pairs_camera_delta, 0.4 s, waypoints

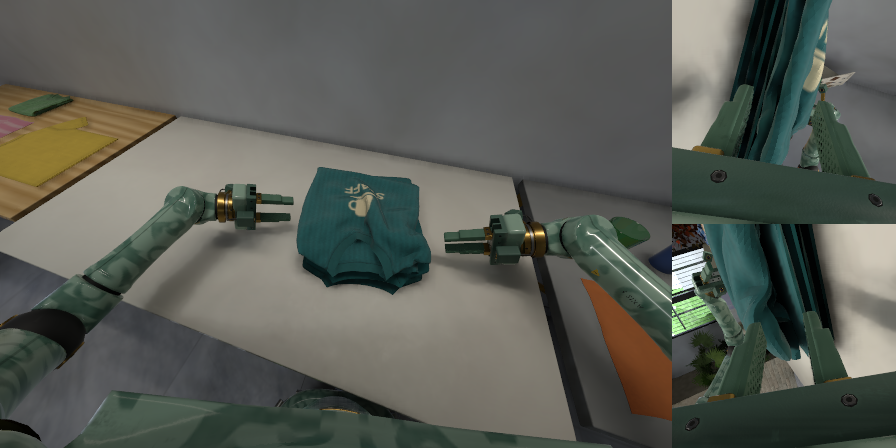R 254 42 496, -90 8 43, 37 65 66, 32. L -122 -37 559, 94 1 34, 27 -63 -72, 49. Base. Camera 486, 0 -62 -78

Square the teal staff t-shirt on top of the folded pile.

R: position x=-2 y=-124 z=+100 rotation rx=+0.4 ry=+5.4 rz=+8.3 grip=+5 | L: position x=+0 y=+0 z=+0 | base forward=+0 left=+0 turn_left=+0.0
